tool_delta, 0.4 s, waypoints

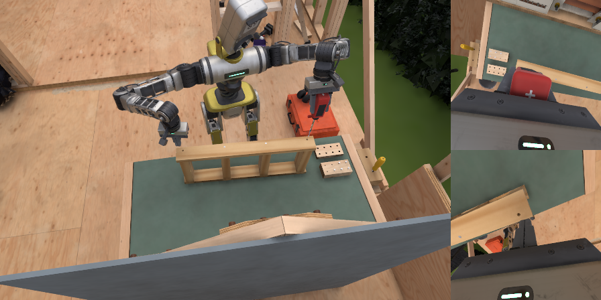R -240 1017 661, 0 100 0, -100 0 7, 0. L 312 842 684, 5 93 -38, -99 0 -13, 42. Base. Camera 1317, -3 85 52, 100 4 0

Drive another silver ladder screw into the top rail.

R500500500500500500505 L497499504500500500478 B500500500
